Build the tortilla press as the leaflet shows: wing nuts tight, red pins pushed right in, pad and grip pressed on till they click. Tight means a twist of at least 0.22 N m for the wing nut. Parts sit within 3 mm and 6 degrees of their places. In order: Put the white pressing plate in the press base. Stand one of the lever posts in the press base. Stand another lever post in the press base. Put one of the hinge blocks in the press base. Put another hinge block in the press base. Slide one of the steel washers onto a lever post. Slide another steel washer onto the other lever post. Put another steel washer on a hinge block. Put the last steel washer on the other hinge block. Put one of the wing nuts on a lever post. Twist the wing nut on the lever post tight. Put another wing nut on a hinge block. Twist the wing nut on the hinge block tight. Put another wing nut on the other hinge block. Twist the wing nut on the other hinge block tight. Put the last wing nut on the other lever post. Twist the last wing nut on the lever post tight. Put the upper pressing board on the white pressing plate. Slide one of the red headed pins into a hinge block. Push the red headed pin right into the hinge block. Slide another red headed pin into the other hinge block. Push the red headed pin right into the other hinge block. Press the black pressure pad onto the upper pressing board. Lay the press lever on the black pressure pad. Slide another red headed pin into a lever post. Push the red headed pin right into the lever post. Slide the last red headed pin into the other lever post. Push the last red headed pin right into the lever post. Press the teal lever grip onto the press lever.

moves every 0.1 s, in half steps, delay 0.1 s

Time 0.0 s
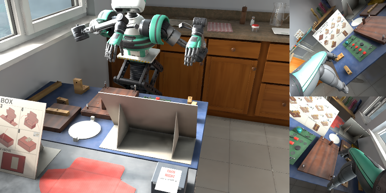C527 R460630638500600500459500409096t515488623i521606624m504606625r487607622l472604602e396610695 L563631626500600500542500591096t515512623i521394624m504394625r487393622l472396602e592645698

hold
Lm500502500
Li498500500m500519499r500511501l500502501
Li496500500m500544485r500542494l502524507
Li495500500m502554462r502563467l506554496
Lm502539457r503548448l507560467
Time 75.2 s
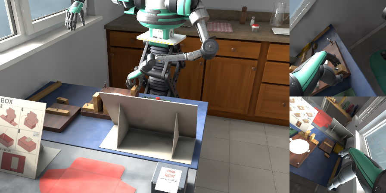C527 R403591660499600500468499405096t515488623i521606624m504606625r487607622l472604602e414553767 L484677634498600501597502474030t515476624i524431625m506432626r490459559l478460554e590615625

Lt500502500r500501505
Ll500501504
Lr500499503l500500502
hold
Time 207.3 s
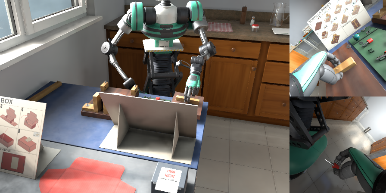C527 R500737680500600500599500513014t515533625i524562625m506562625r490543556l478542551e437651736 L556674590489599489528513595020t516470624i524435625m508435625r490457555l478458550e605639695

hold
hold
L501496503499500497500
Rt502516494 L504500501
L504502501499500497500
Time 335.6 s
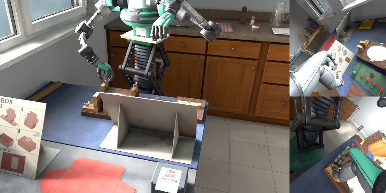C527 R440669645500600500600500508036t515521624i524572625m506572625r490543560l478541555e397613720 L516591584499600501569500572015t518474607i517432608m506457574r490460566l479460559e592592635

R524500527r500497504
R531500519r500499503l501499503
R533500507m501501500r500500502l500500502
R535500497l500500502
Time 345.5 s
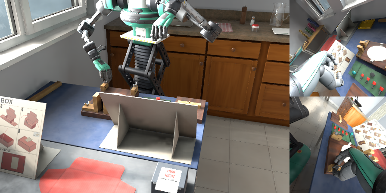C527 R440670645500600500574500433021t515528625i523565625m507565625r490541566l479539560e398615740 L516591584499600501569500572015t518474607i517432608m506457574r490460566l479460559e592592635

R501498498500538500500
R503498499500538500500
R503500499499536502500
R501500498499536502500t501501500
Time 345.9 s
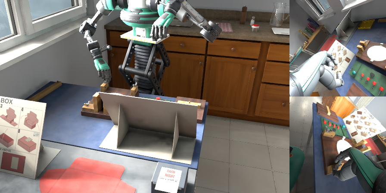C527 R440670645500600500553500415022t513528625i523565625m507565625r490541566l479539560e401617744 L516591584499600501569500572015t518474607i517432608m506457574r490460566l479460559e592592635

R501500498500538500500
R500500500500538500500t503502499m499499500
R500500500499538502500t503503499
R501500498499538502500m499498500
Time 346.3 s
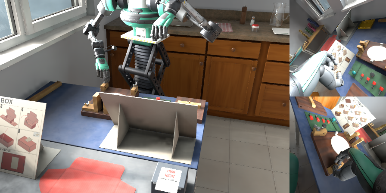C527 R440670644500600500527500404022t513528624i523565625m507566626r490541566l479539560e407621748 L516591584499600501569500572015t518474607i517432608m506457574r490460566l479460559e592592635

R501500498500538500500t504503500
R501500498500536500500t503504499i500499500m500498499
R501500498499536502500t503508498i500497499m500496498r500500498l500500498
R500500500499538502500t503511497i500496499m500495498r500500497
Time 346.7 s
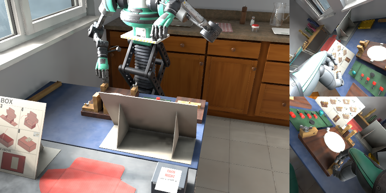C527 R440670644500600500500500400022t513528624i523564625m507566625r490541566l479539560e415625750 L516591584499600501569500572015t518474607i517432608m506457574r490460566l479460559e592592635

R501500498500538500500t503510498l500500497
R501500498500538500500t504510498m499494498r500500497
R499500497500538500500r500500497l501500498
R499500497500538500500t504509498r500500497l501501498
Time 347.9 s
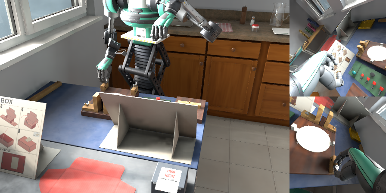C527 R440670643500600500436500423022t508528624i523563625m508567626r490541560l478540555e439633746 L516591584499600501569500572015t518474607i517432608m506457574r490460566l479460559e592592635

R497500501500514500500l501500502
R497500501500514500500r500500502
R499500502500514500500e503500491
R499500502502514501500r500499501l500500501
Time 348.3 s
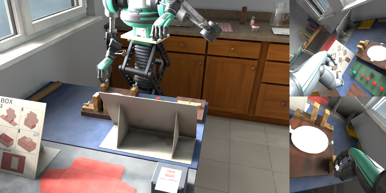C527 R440670643500600499430500429023t507528624i523563625m508567626r490541563l479540557e441633745 L516591584499600501569500572015t518474607i517432608m506457574r490460566l479460559e592592635

R497500501502514501500e500500487
R497500501500516500500m498497499r500500501
R497500501500516500500e498502489
R499500502500514500500t508503500
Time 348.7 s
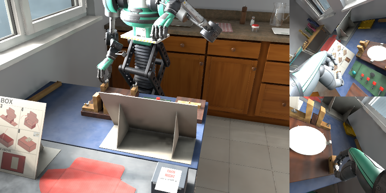C527 R440670643500600499423500436023t507527624i523563625m508568626r490540564l479540558e441634743 L516591584499600501569500572015t518474607i517432608m506457574r490460566l479460559e592592635

R497500501502514501500l500500501e498502489
R497500503502516501500
R497500503500516500500e499500489
R499500504500514500500
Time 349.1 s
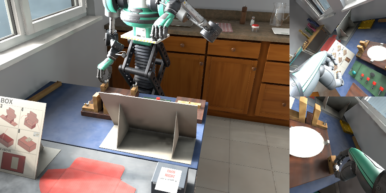C527 R440670643500600499418499443023t506527624i523563625m508568626r490541565l478540559e441634741 L516591584499600501569500572015t518474607i517432608m506457574r490460566l479460559e592592635

R499500502500500500500
hold
hold
hold
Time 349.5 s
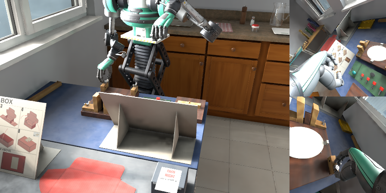C527 R440670643500600499418499443023t506527624i523563625m508568626r490541565l478540559e440634741 L516591584499600501569500572015t518474607i517432608m506457574r490460566l479460559e592592635

hold
R499498502500488500500
R499498502500474500500t509502500i500501500
R501500503500468500500t509500500i500503500m499499499r500500501
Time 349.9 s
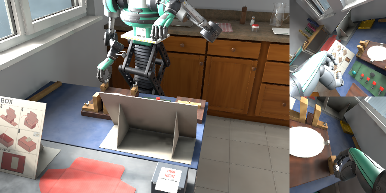C527 R440670643500600499423499436023t508527624i523564625m507567626r490541565l478540559e438633742 L516591584499600501569500572015t518474607i517432608m506457574r490460566l479460559e592592635

R499496502500470500500t507498500i500504500m499501499l501499501
R495474502501480498500
R485448506501490498500t505499501i500502500
R458432517500492500500t504500500
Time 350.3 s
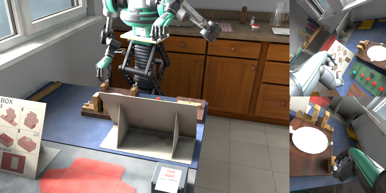C527 R438665644500600499435499424028t515525624i524568625m506568625r490541566l479539560e432632745 L516591584499600501569500572015t518474607i517432608m506457574r490460566l479460559e592592635

R429428528500488500500t501500500
R405436537500484500500t499500500
R393446541500482500500
R390452542502482501500
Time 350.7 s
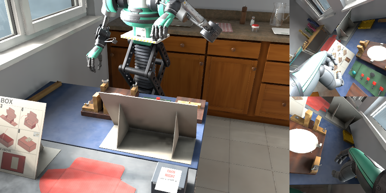C527 R419651651500600499443499418028t515525624i524568625m506568625r490541566l479539560e419626753 L516591584499600501569500572015t518474607i517432608m506457574r490460566l479460559e592592635

R390454542502482501500
R391456540500482500500
R391458540501482498500
R390458542501482498500
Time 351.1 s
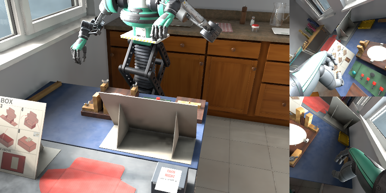C527 R396642660500600500455500411028t515525625i524568625m506568625r490541566l479539560e406614765 L516591584499600501569500572015t518474607i517432608m506457574r490460566l479460559e592592635

R395462540500482500500
R414478534500484500500
R438494525500490500500
R466506514500496500500
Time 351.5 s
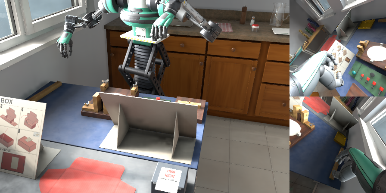C527 R377637667501600500466500406028t515525625i524568625m506568625r490541566l479539560e402605771 L516591584499600501569500572015t518474607i517432608m506457574r490460566l479460559e592592635

R486508504
R497506501
hold
hold
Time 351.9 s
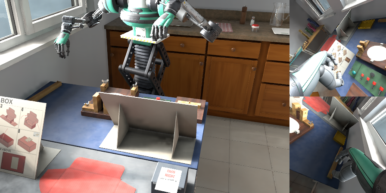C527 R375638668500600500466500406028t515525625i524568625m506568625r490541566l479539560e402605772 L516591584499600501569500572015t518474607i517432608m506457574r490460566l479460559e592592635

hold
R500500500500498500500 Lt500501501i499499502m500500501
Lt500506508i499491510m500499512
Lt500519517i500478516m499486535
Lt499529515i503469512m499463546
Lt501530507i505475504m501443535
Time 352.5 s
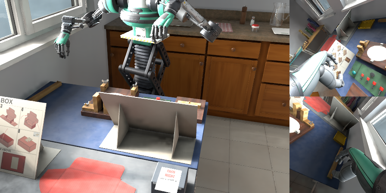C527 R375638667500600500467500406028t515525625i524568625m506568625r490541566l479539560e402605772 L516591584499600501569500572041t518488621i516414623m505450602r490460566l479460559e592592635

Lt498517500i506487500m501458514
Lt498508498m501473501
hold
Li501499500
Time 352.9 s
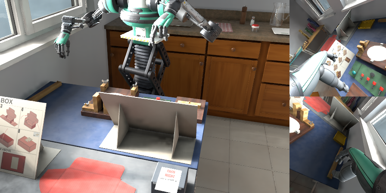C527 R375638667500600500467500406028t515525625i524568625m506568625r490541566l479539560e402605772 L516591584499600501569500572096t516511623i523396625m506396626r490460566l479460559e592592635

R500502500 L500502500
R500512500e501514498 L500512500e500512500
R500530500e501532498 L500528500e499530497
R500546500e501546498 L498546499e497548497
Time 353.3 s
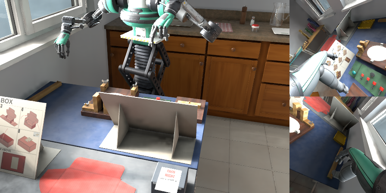C527 R375640668500600500467500406028t515525625i524568625m506568625r490541566l479539560e402608771 L516593584499600501569500572096t516512623i524394624m506393625r490460566l479460559e592595635

R500550500502500501500e503550497 L498552499e497554497
R500548500e505550498 L501550498e496554499
R500540500e503548497 L502540501e495548496
R500528500e501542498 L501526503e495538490
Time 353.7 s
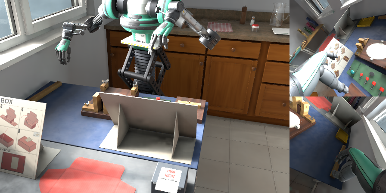C527 R375651668500600500467500406028t515525625i524568625m506568625r490541566l479539560e403619771 L516605583499600501569500572096t515512623i524394624m506393625r490460566l479460559e592607635

R500510500498500499500e501524498 Le497520490
hold
hold
hold
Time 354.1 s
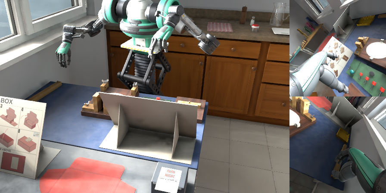C527 R375653667500600500467500406028t515525625i524568625m506568625r490541566l479539560e403622771 L516606584499600500569500572096t515512623i524394624m506393625r490460566l479460559e591609633

hold
hold
L498512495500496500500t500494502i500504501m500502500
L496526488500492500500t500487502i500510501m500508500
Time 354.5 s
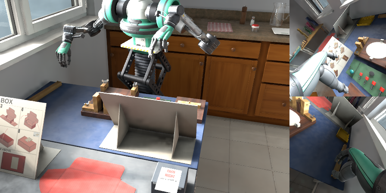C527 R375653667500600500467500406028t515525625i524568625m506568625r490541566l479539560e403622771 L516607584499600501569500573096t515512623i524395624m506393625r490460566l479460559e591610634

L494544481500488500500t500484501i500514501m500512500
L490556475500484500500i500512500m501512500
L488566473500482500500t499491500i500511500m501512500
L488572468500480500500t499489500i500511500m500512500
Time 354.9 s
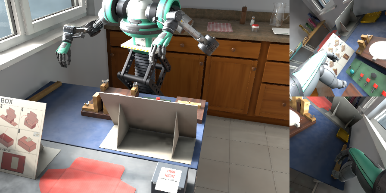C527 R375653668500600500467500406028t515525625i524568625m506568625r490541566l479539560e403622771 L514617579499600501561500579072t515495624i524411626m506407625r490460566l479460559e591613636

L486574466498478499500t500486500i500511500m500512500
L486574468498478499500t500489500i500511500m500512500
L488574468500478500500t500490500i500512500m500512500
L488574468499478502500t500491500i500513500m500512500
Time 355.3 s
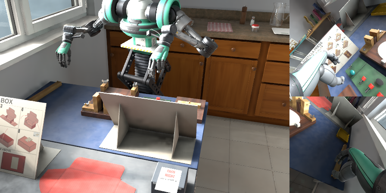C527 R375653667500600500467500406028t515525625i524568625m506568625r490541566l479539560e403622771 L511633572499600501548499588042t515481625i524425626m507423625r490460566l479460559e588617637

L486574468497480501500t500491500i500506500m500511500
L486574468498480499500t500496500i500505500m500505500
L488576468498478499500i500502500m500501500
L488576468498480499500t501496499i500504499m500502499r500500499
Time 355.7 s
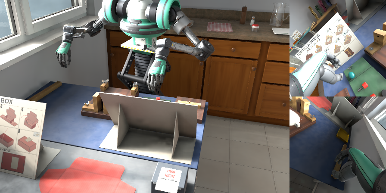C527 R375653668500600500467500406028t515525625i524568625m506568625r490541566l479539560e403622771 L508649565499600501534499594023t515472625i524435626m506434625r490460566l479460559e583623637

L487576470500480500500t500498500i500501500m500502500r499500500
L489574471499480502500t500497499i500501499m500502499r500500499
L490574473497482501500t499500500i500499500m500501500r500499500
L491572478498486499500t500501500
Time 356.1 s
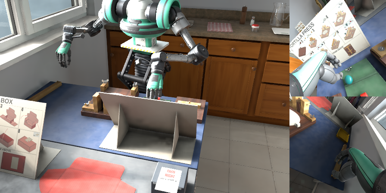C527 R375653667500600500467500406028t515525625i524568625m506568625r490541566l479539560e403622771 L506665559498600502520499598017t515469624i524438625m506436625r490460566l479460559e575629637

L493562483498490499500m500500501
L496552488498492499500
L498536493r500501500
L499522497
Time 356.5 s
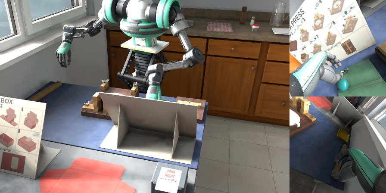C527 R375653667500600500467500406028t515525625i524568625m506568625r490541566l479539560e403622771 L504678556499600501513499599019t515471624i524437625m506436626r490459566l479460559e570633638

L500512500500498500500
L500506500
hold
hold
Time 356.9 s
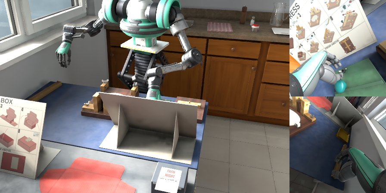C527 R375653668501600500467500406028t515525625i524568625m506568625r490541566l479539560e403622771 L504680556499600501512499599019t515471624i524437625m506436626r490460566l479460559e570633639

L500500500
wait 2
L498506499499488502500t500501500i500498500m500498500
L498514499499476502500
L498526499500480500500
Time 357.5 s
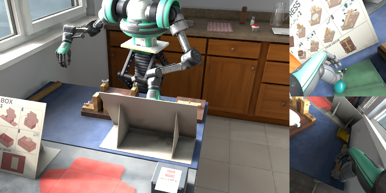C527 R375653668500600500467500406028t515525625i524568625m506568625r490541566l479539560e403622771 L504682555498600501503499600021t515471624i524435625m506435626r490460566l479460559e567635639

L499534502
L499528502498498499500
L500518500
hold
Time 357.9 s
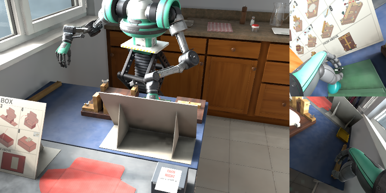C527 R375653667500600500467500406028t515525625i524568625m506568625r490541566l479539560e403622771 L504687555498600500499500600022t515472624i524435625m506434625r490460566l479460559e565636640

hold
Lt500497500i500502500m500503500
Lt500495500i500505500m500505500
Lm500506500
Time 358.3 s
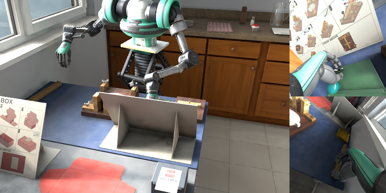C527 R375653668501600500467500406028t515525625i524568625m506568625r490541566l479539560e403622771 L504687555498600500499500600019t514471625i524437625m506437626r490460566l479460559e565636640

L502504501t501494500i500505500m500506500
Lt500495500i500505500m500506500
Lt500494500i500505500m500506500
Lt500498499i500505500m500501499
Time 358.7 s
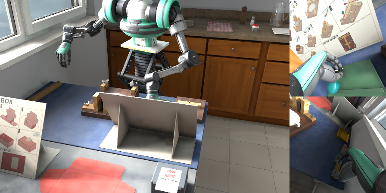C527 R375653668501600500467500406028t515525625i524568625m506568625r490541566l479539560e403622771 L504687556498600500499500600010t515468625i524443625m507443626r490460566l479460559e565636640

Li500505500
Lt500495499i500503500m500503499
Lt501490498i499501499m499505499
Lt501486497i499503498m499507498r500500497l500500498
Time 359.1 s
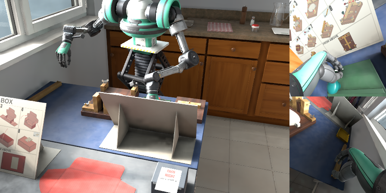C527 R375653668501600500467500406028t515525625i524568625m506568625r490541566l479539560e403622771 L504687555498600500499500600009t515468625i524446626m506444626r490460566l479460559e565636640

Lt501484496i499504498m499507497
Li499505498r500500497l501500497
Lr500500497
Lm500507497r500500497l501499498
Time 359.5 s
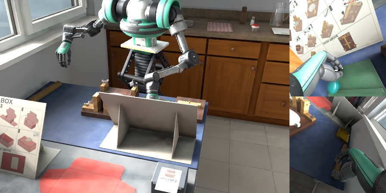C527 R375653668501600500467500406028t515525625i524568625m506568625r490541566l479539560e403622771 L504687556498600500499500600007t515466625i524445625m506444626r490460562l479460556e565636640

Lr500500497l500500498
hold
L500500500r500499497l500500498
L496480501500496500500
L485456506500492500500
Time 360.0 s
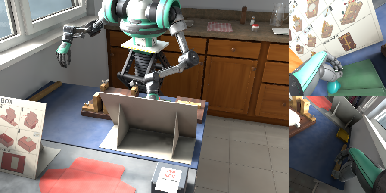C527 R375653668501600500467500406028t515525625i524568625m506568625r490541566l479539560e403622771 L504687556498600500499500600007t515466625i524445625m506444626r490460558l479460553e565636640

L455438514500478500500i498506498m500508496r499499499l500499498
L424434524500460500500
L400444531502448501500e386510475
L389458533503444499500r500499499l500499499
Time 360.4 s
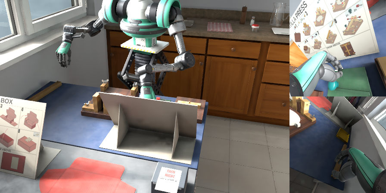C527 R375653668500600500467500406028t515525625i524568625m506568625r490541566l479539560e403622771 L492674559497600500478499597007t515466625i523445626m507444626r490459557l478459551e550639637

L384466534501442498500
L389472533501444498500
L410488528500456500500
L435502522500468500500
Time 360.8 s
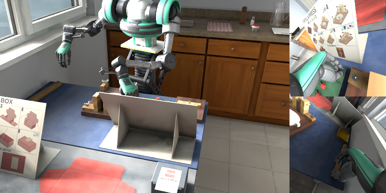C527 R375653667500600500467500406028t515525625i524568625m506568625r490541566l479539560e403622771 L469668566497600501441498580007t515466625i523445626m507444626r490458556l478458551e522635635

L466510512500482500500
L488510504500494500500
hold
hold
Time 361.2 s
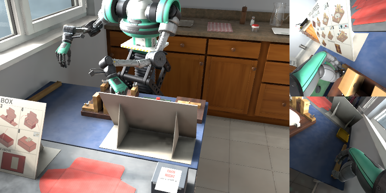C527 R375653667500600500467500406028t515525625i524568625m506568625r490541566l479539560e403622771 L463670568498600500432498573007t515466625i523445626m507444626r490458556l478458551e516633635

hold
hold
L500500500t500487496r500499500
hold
hold
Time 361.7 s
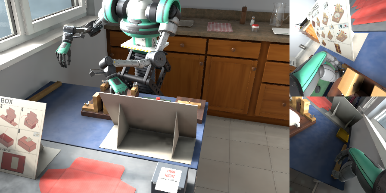C527 R375653668501600500467500406028t515525625i524568625m506568625r490541566l479539560e403622771 L463670568498600500432498573007t515466625i523445626m507444626r490457556l478458551e516633635

hold
L500502500
L500506500503500499500
L500508500504500499500
L500508500504500499500
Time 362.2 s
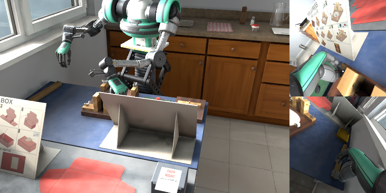C527 R375653668501600500467500406028t515525625i524568625m506568625r490541566l479539560e403622771 L462671568498600502432497573007t515466625i523445626m507444626r490457556l478458551e515633635

L500508500504500499500
L500508500
L500508500
L502508501
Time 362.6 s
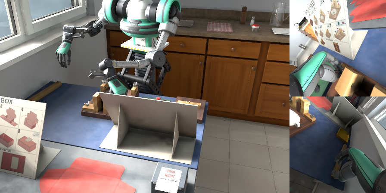C527 R375653668501600500467500406028t515525625i524568625m506568625r490541566l479539560e403622771 L462673568498600504432496573007t515467625i523445625m507444626r490457556l478458551e515632635

L502510501
L500500500
L500498500t499485495i499504498m499506497
hold
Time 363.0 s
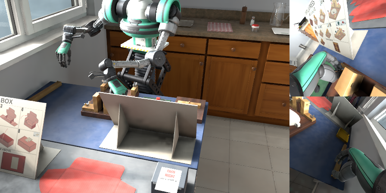C527 R375653668501600500467500406028t515525625i524568625m506568625r490541566l479539560e403622771 L462673568498600504432496573007t514467625i523446625m506444626r490457556l478458551e515632635

hold
hold
Lt501487496i499505498m500508497
hold
